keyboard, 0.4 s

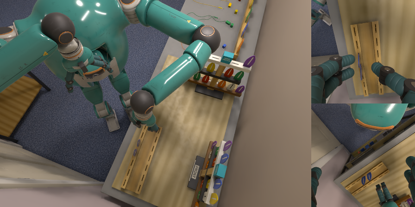R -229 605 337, 0 100 0, 82 0 57, 126, tips 0 -75 146, 12 74 147, -12 74 147. L -48 787 217, -2 100 -3, 86 0 -50, 25, tips 0 22 145, 12 -21 146, -12 -21 146. Base. Camera 985, -1 93 37, 100 1 0

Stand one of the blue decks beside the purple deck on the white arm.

L> a32 f61 s37 i2 q10 l1
